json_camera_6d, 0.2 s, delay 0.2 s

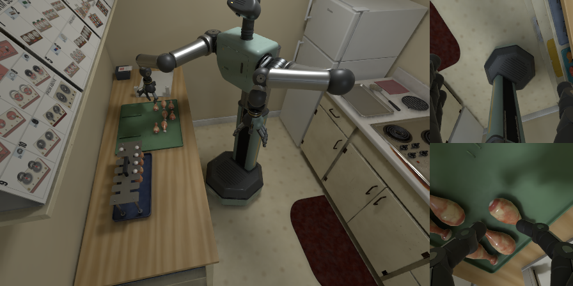R -454 -310 1625, -3 66 75, -81 -46 37, 34, tips 0 -27 145, 23 102 129, 0 25 147, -23 101 130. L 170 -27 1079, -1 68 74, -95 -24 21, 126, tips 0 76 145, 23 -74 147, 0 -74 147, -23 -74 147. Base. Camera 1106, 1 -68 -74
{"right": {"position": [-0.454, -0.310, 1.625], "rotation": [-0.585, 0.601, -0.544, -0.810, -0.455, 0.369], "gripper": 0.034, "thumb": [0.000, -0.027, 0.145], "index": [0.023, 0.102, 0.129], "middle": [0.000, 0.025, 0.147], "ring": [-0.023, 0.101, 0.130]}, "left": {"position": [0.170, -0.027, 1.079], "rotation": [-0.324, 0.695, -0.642, -0.946, -0.245, 0.212], "gripper": 0.126, "thumb": [0.000, 0.076, 0.145], "index": [0.023, -0.074, 0.147], "middle": [0.000, -0.074, 0.147], "ring": [-0.023, -0.074, 0.147]}, "base": [0.000, 0.000, 0.000]}

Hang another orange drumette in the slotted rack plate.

{"right": {"position": [-0.447, -0.316, 1.650], "rotation": [-0.097, 0.734, -0.672, -0.994, -0.098, 0.037], "gripper": 0.034, "thumb": [0.000, -0.027, 0.145], "index": [0.023, 0.102, 0.130], "middle": [0.000, 0.025, 0.147], "ring": [-0.023, 0.103, 0.129]}, "left": {"position": [0.170, -0.027, 1.079], "rotation": [-0.323, 0.695, -0.642, -0.946, -0.244, 0.212], "gripper": 0.126, "thumb": [0.000, 0.076, 0.145], "index": [0.023, -0.074, 0.147], "middle": [0.000, -0.074, 0.147], "ring": [-0.023, -0.074, 0.147]}, "base": [0.000, 0.000, 0.000]}
